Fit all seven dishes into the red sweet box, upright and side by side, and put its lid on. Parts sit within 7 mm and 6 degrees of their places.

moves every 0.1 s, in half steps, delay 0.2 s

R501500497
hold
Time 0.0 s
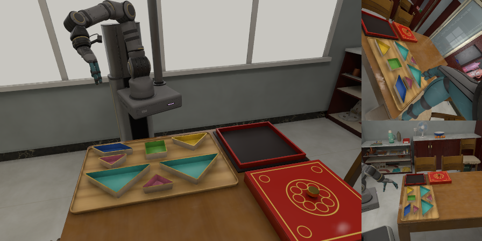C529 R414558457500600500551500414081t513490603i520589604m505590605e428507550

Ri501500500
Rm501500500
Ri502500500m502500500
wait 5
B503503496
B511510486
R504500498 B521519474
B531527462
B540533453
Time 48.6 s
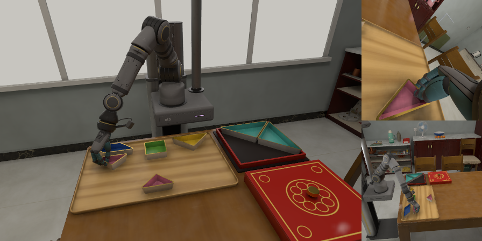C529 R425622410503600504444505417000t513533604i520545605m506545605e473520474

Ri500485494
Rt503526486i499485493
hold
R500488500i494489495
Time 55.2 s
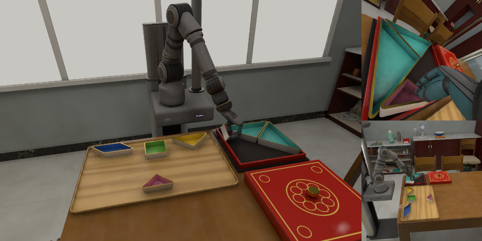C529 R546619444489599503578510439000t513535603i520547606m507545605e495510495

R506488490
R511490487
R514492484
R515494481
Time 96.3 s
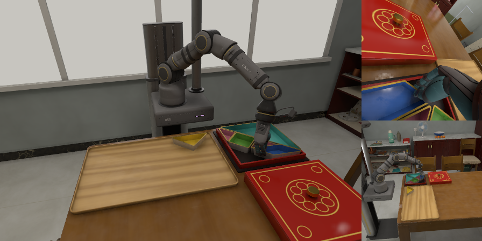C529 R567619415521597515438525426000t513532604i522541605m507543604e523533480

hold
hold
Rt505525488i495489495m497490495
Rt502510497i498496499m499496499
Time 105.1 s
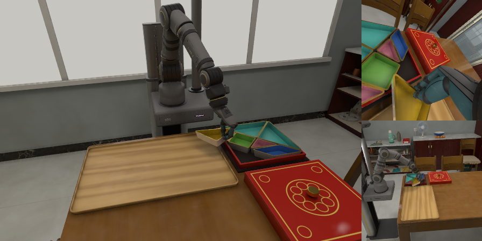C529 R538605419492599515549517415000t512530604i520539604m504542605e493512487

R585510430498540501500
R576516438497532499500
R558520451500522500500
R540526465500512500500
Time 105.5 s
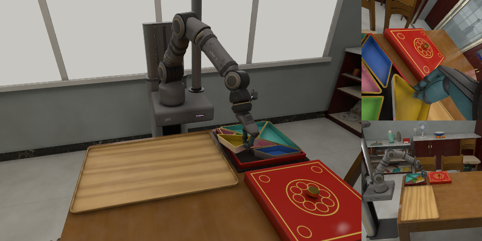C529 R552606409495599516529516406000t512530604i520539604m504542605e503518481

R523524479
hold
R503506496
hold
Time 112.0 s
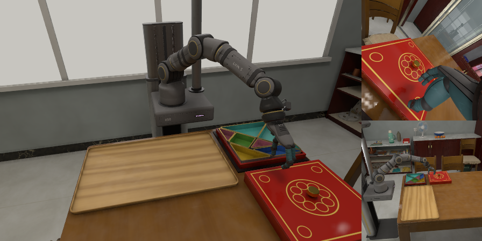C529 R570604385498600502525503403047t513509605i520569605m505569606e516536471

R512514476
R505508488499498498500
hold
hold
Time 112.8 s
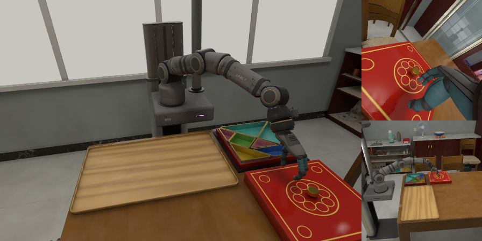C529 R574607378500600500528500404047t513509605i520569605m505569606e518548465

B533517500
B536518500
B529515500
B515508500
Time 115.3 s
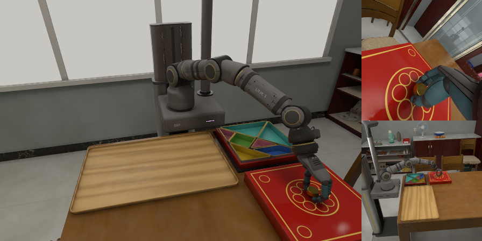C529 R585616364500600500528500404022t513520605i520555606m505554606e530552450

Rt501516495i498493497m500494496
Rt502521494i498490497m500491496
Rt502519494
Ri499490497
hold
R500488500
R500468500
R498440505
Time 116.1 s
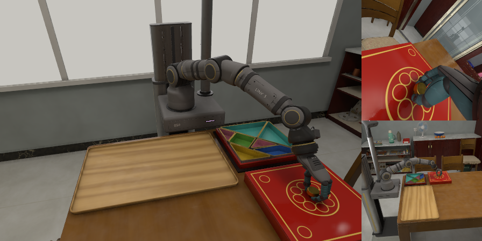C529 R585616364500600500528500404017t513523604i520553605m506552605e530552450

R496412513
R491404539
R484420574
R476446605
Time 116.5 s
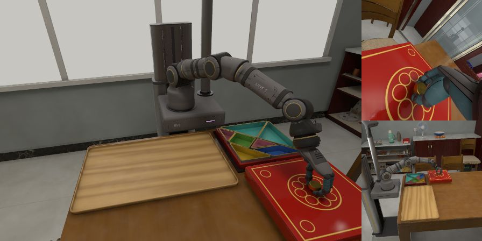C529 R585609364500600500528500404017t513523604i521553605m506552605e529548451

R470468624
R469484634
R470492636
R470496636
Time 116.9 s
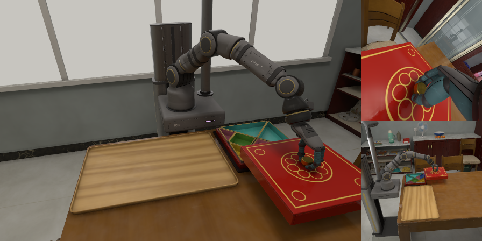C529 R582599379500600499528499404017t513523604i521553605m506552605e525529462

R469498634
R469498634
R470498633
R472502632
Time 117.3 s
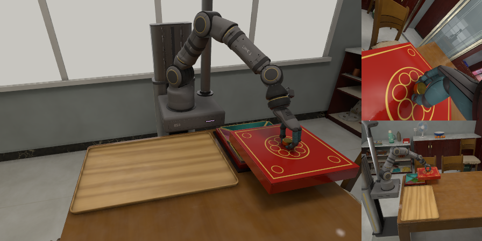C529 R577598404500600499528499404017t513523604i521553605m506552605e519513482

R472506628
R474512615
R478516600
R483522579
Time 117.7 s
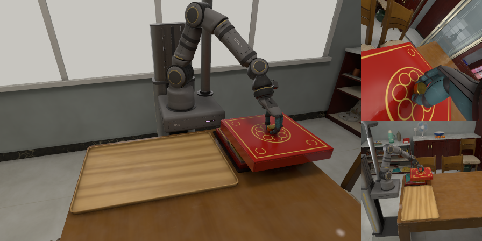C529 R573599423500600499528499404017t513523604i521553605m506552605e513509490

R488528554
R492526531
hold
R498506505
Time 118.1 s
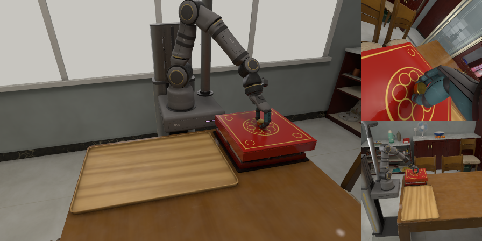C529 R570603438500600500528500404017t513523604i521553605m506552605e508507495

hold
hold
hold
hold
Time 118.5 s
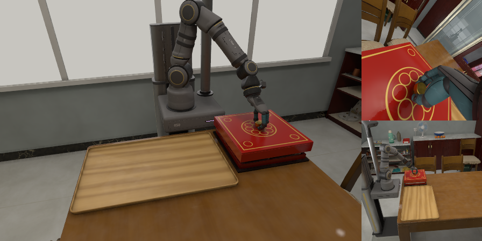C529 R570605440500600500528500404017t513523604i521553605m506552605e509507495

R503498496503502501500
R503498494504502503500
R507498492504502503500
R507500492505502504500
R508504494504502507500
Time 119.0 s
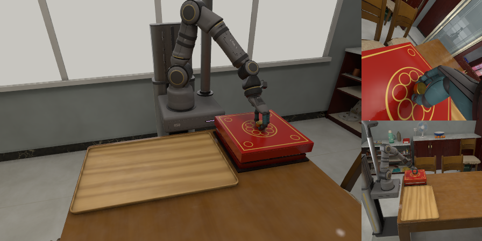C529 R570605439499600501527502404017t513523604i521553605m506552605e510507494

R506506495505500509500
R503508496
R499508498
R492506502
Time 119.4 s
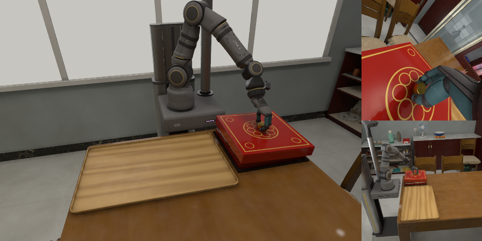C529 R572607438495600504526505404017t513523604i521553605m506552605e513508493

R488504504
R489502506
R489502506
R493506504
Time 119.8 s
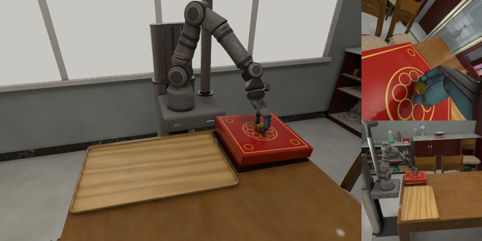C529 R571608439494600504526505404017t513523604i521553605m506552605e513508493

R494508501
R497510499499500498500
R497510499498500496500
R496510500497500495500
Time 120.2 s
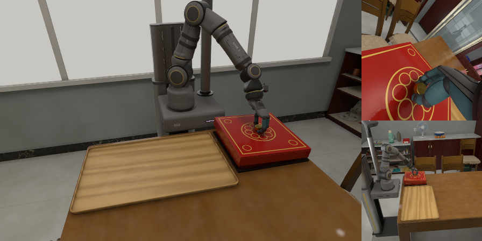C529 R570610439495600504526505404017t513523604i521553605m506552605e514508493

R496510500497500495500
R496512500496500493500
R498512501
R498512501497500495500
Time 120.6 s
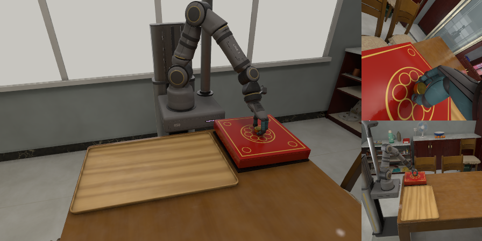C529 R570612440498600502526503404017t513523604i521553605m506552605e514509493

R496510502497500495500
R496508500
hold
hold
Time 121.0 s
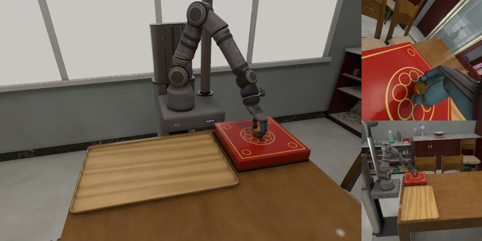C529 R570614440501600500526500404017t513523604i521553605m506552605e516509494

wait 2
Rt501510497i499494498m499495498
Rt500501500i500499500m500499500
Rt500499500i500501500m500501500
Rt500499500i500502500m500502500
R500502500t500499500i500503500m500503500
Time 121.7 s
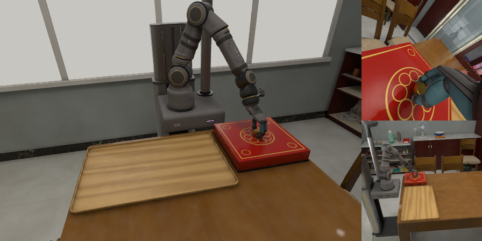C529 R569614440501600500526500404019t513521604i521553605m506552605e516509494

Rt500498500i500503500m500503500
Rt500492500i500510500m500511500
Rt500487500i500513500m500515500
Rt500487500i499513500m500515500
Rt500490500i499509500m500511500
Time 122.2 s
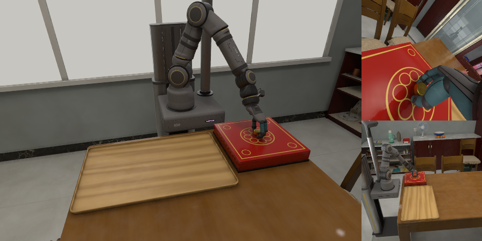C529 R570614440501600500526500404030t513517604i521560605m506559605e516509494

Rt500496500
Rt500504500i499502500
Rt500506500i499500500m500501500
Rt500507500i500498500
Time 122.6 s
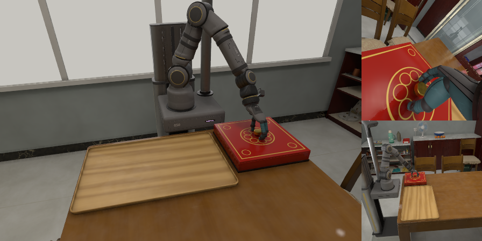C529 R570614440501600500526500404050t512508604i519571605m506572605e516509494

Rt501513499i500493500m500494500
Rt501519497i500489499m500490499
R498494496i500492499m500492499
R497480499t500499500i500501500m500501500
R498458496t500484502i501511501m500510501
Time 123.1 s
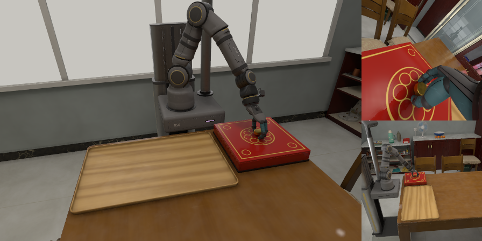C529 R570614440501600500526500404029t513522603i519563605m506565604e516509494

R498434496t500480501i501514501m500513501
R499418498
R497404499
R498402501
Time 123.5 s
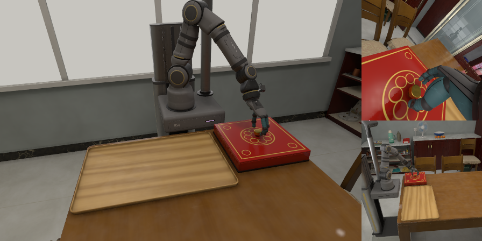C529 R569605440501600500526500404057t513505604i520575606m506575605e509507495

R497408499
R499422498
R499438498
R499456498
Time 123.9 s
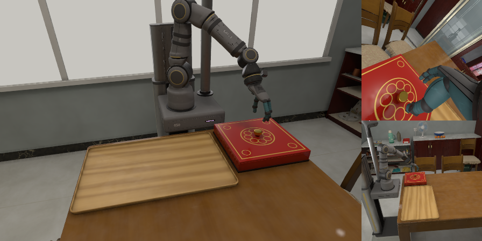C529 R569590440501600500526500404061t513502604i520576605m506577605e499505498

hold
R500488500
hold
hold
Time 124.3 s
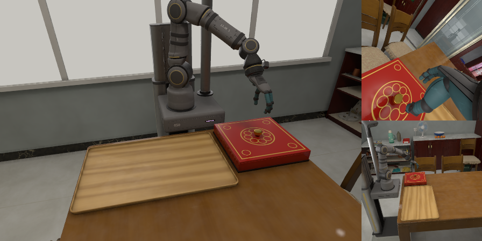C529 R569585440501600500526500404061t513502604i520576605m506577605e497505498

hold
hold
hold
R498500496
R498502496
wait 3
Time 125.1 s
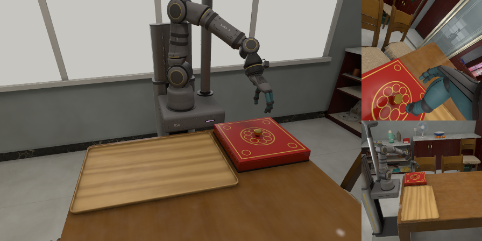C529 R569585440501600500526500404061t513502604i520576605m506577605e497505498

hold
hold
R499498498
hold
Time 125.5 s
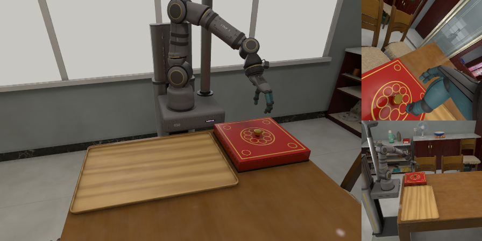C529 R569585440501600500526500404061t513502604i520576605m506577605e497505498

hold
hold
hold
hold
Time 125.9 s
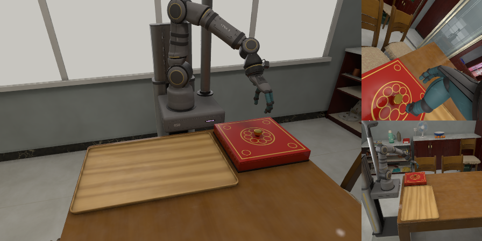C529 R569585440501600500526500404061t513502604i520576605m506577605e497505498

done
